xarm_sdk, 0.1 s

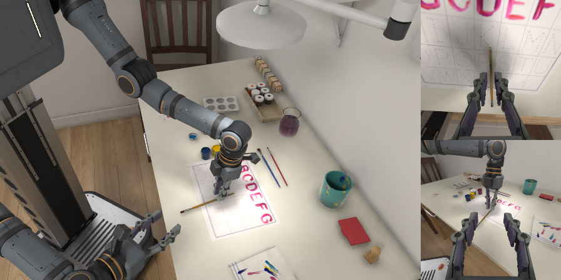R 529 -68 158, 15 96 -24, 99 -16 -3, 50. L 561 157 33, -11 -14 -98, 79 -61 0, 14. Camera 813 -366 838, -34 62 -71, 88 48 0
right.set_servo_cartesian([528.6, -67.9, 158.0, -173.7, -76.3, 74.7])
right.set_gripper_position(400)
left.set_servo_cartesian([560.7, 157.4, 33.5, -179.8, 10.2, 52.3])
left.set_gripper_position(114)

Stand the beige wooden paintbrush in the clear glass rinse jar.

right.set_servo_cartesian([528.5, -67.8, 157.7, -173.7, -76.3, 74.8])
left.set_servo_cartesian([560.6, 157.7, 21.2, -180.1, 10.0, 52.4])
